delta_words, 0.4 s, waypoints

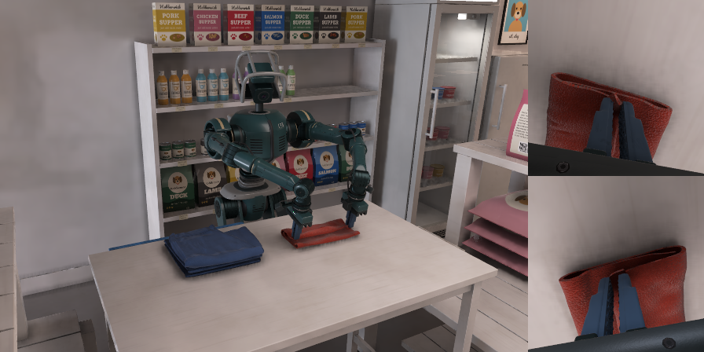R 127 785 1604, -10 97 20, -44 -23 87, 8. L 349 785 1714, -9 98 20, 44 22 -87, 9. Base. Camera 1723, 0 33 95, 100 -1 0

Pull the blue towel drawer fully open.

R right 2 up 3 near 2 tipnear 2 tipright 1 open 44 L right 2 up 3 near 4 tipnear 2 tipright 1 open 43 B500500500
